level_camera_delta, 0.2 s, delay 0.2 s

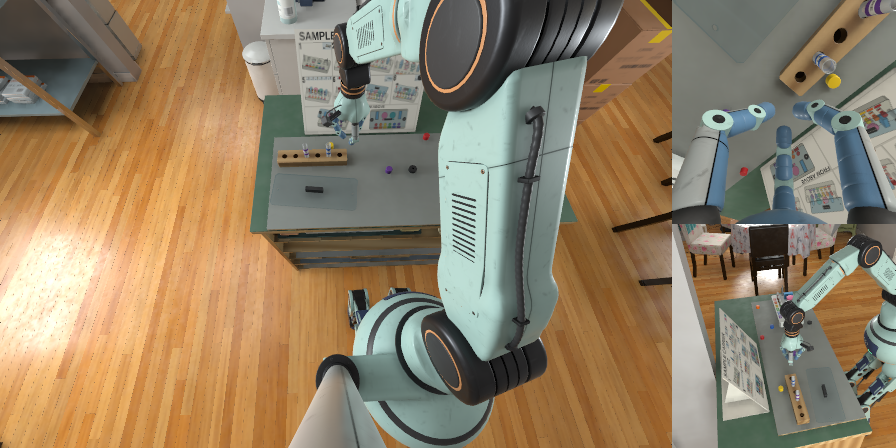R 43 540 498, 1 100 0, -23 1 97, 23, tips 0 -19 146, 17 10 147, -17 10 147. Base. Camera 1493, 0 93 36, 100 0 0

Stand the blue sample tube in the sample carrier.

R436513504500500501499t500500500i500500500m500500500 B500500500
